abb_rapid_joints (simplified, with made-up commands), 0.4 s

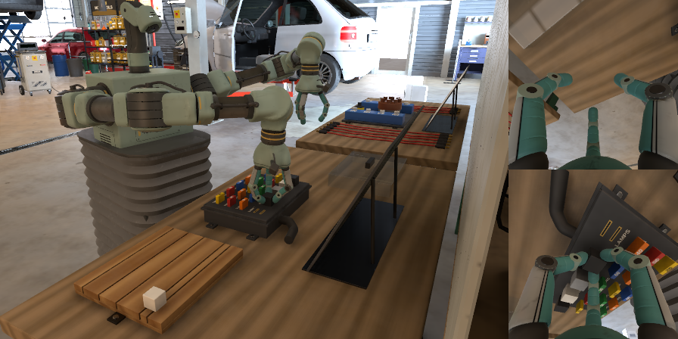R joints 97 3 -96 67 -112 109 14, 540 32 931, -7 1 -100, -97 -24 7, 23, tips 0 -17 143, 19 9 145, -18 11 145. L joints 131 78 -108 112 -125 136 -92, 358 441 1041, 0 0 -100, 24 -97 0, 71, tips 0 43 146, 37 -22 146, -37 -22 146. Torso joints 305. Base. Camera 1135 -645 1334, -65 68 -34, 72 69 -1
T_ROB_R: MoveAbsJ [97.4,3.1,-95.9,66.7,-112.0,108.5,14.1], v10, fine, tool0;
T_ROB_R: g_MoveTo 23.2;
T_ROB_R: Set_thumb [0.0,-16.8,143.3];
T_ROB_R: Set_index [19.0,9.5,144.8];
T_ROB_R: Set_middle [-17.7,11.0,145.1];
T_ROB_L: MoveAbsJ [131.0,77.9,-108.4,112.2,-125.0,136.0,-91.6], v10, fine, tool0;
T_ROB_L: g_MoveTo 70.8;
T_ROB_L: Set_thumb [0.0,43.4,146.5];
T_ROB_L: Set_index [37.5,-21.9,146.3];
T_ROB_L: Set_middle [-37.5,-21.9,146.3];
Set_torso [305.0];
Set_base [0.0,0.0,0.0];

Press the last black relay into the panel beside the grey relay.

T_ROB_R: MoveAbsJ [98.0,2.8,-96.6,66.8,-112.1,109.2,14.1], v10, fine, tool0;
T_ROB_R: g_MoveTo 11.9;
T_ROB_R: Set_thumb [0.0,-18.5,143.4];
T_ROB_R: Set_index [20.1,10.1,145.4];
T_ROB_R: Set_middle [-18.7,11.7,145.8];
T_ROB_L: MoveAbsJ [131.1,77.9,-108.4,112.3,-125.0,136.2,-91.6], v10, fine, tool0;
T_ROB_L: g_MoveTo 71.2;
T_ROB_L: Set_index [37.8,-22.0,146.3];
T_ROB_L: Set_middle [-37.8,-22.0,146.3];
Set_base [-0.1,0.2,0.0];
